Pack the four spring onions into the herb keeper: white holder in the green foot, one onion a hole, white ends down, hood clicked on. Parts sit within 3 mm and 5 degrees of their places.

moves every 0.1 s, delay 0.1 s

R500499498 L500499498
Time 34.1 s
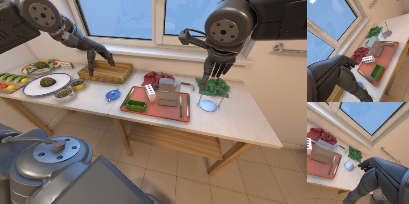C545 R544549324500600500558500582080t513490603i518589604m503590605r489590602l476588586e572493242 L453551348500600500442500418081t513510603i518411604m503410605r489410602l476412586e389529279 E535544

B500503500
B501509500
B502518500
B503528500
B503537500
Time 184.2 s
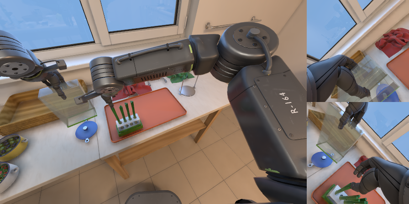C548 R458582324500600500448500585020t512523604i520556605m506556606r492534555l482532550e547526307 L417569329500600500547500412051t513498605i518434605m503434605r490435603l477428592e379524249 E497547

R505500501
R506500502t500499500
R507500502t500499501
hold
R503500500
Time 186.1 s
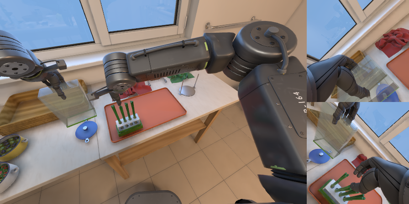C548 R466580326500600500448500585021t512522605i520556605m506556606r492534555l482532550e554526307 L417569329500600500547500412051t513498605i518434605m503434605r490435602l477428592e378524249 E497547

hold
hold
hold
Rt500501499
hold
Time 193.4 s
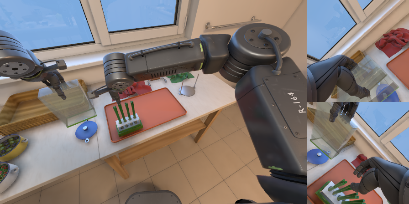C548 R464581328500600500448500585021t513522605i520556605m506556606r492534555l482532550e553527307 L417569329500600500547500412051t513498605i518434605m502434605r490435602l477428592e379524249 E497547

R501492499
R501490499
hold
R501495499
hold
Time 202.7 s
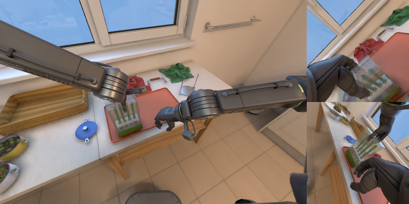C548 R512599307500600500414500551020t513523605i520556605m506556606r492534555l482532550e605540289 L470585327499600504537504407051t513498605i518435605m503435605r490435602l477428592e420499280 E497547

hold
L499506499
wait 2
L499504499t500482500i499510499m500505499r500503500
L499502499t500494501i500503500m500502500r500501500
L499501499t500501500i500499500m500499500r500499500l500499500
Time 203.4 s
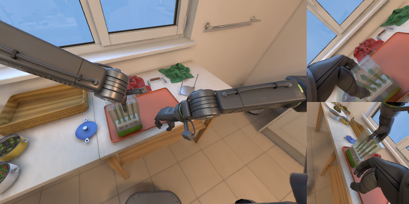C548 R512599307500600500414500551020t513523605i520556605m506556606r492534555l482532550e605540290 L470586327499600504537504407051t513498605i518435605m504435605r490435602l477428592e420500281 E497547

L499500498t500501500i500499500r500499500
L499499498t500501500i500498500m500498500r500498500
Lt500502500i500498500m500497500r500497500l500499500
L499497499t500505500i500493500m500493500r500493500l500496499
L500497499t500510499i500484500m500484501r500483500l500490496
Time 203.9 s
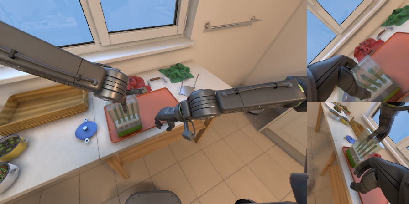C548 R512599307500600500414500551020t513523605i520556605m506556606r492534555l482532550e605540289 L470585327499600504537504407058t513502605i518432605m504431605r490432602l477426592e420499280 E497547

L500495499i500483500m500484501r500486500l500490496
L500492499m500489500r500490500l500492496
L499485499t499500500r499495500
L499477498t500498501
L495467496i499500500m500499500e490488479
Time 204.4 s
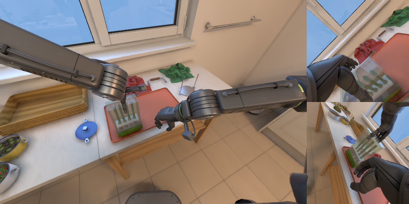C548 R512599307500600500414500551020t513523605i520556605m506556606r492534555l482532550e605540289 L469582327499600504537504407081t513510603i518413605m504414605r490414602l477417588e420499279 E497547

L488460491r500499500e483487471
L472460483499498502500e473489462
L459465475499497503500
L455475471
L459484470500500500500e453516462
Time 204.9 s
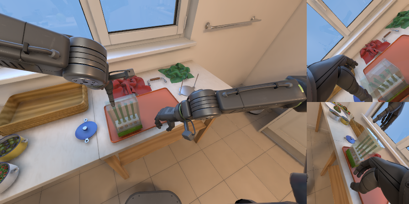C548 R512599307500600500414500551020t513523605i520556605m506556606r492534555l482532550e605540289 L460567321497600503539504408081t513508604i517413605m504413605r489413602l478417588e411494266 E497547

L470491475500502499500e457522473
L480496482500502498500e466523482
L489498490e480516491
Le491508497
hold
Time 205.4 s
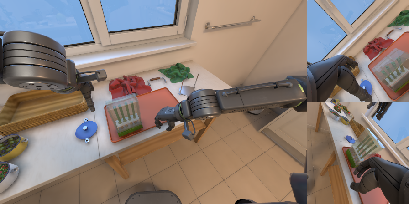C548 R512599307500600500414500551020t513523605i520556605m506556606r492534555l482532550e606540290 L450564314499600504538504407081t513508604i517413605m504413605r489413602l478417588e395501255 E497547

hold
hold
hold
hold
hold
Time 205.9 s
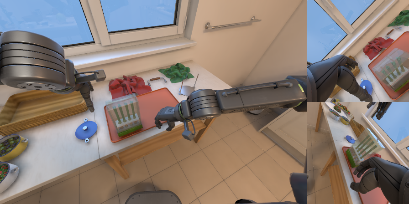C548 R512599307500600500414500551020t513523605i520556605m506556606r492534555l482532550e605540289 L450564314499600503538503407081t513508604i517413605m504413605r489413602l478417588e394502255 E497547

hold
hold
hold
hold
hold
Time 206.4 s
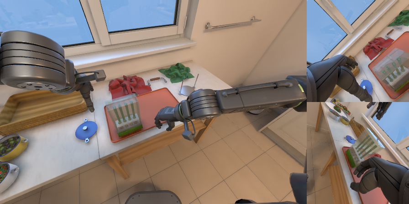C548 R512599307500600500414500551020t513523605i520556605m506556606r492534555l482532550e605540289 L450564314499600503538503408081t513508604i517413605m504413605r489413602l478417588e394502255 E497547

done
